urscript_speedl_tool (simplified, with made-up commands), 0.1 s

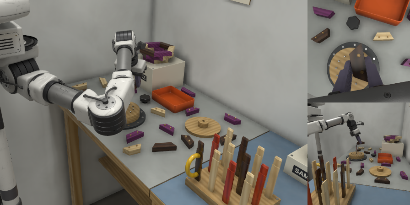R -51 568 1223, 14 90 40, 94 1 -34, 25. Base. Camera 1587, 2 47 88, 100 -5 0

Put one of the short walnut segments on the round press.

speedl(in_tool([-0.138, 0.023, 0.165, -0.02, 0.06, 0.16]), a=5)
rq_move(255)
set_base([0.000, 0.000, 0.00])
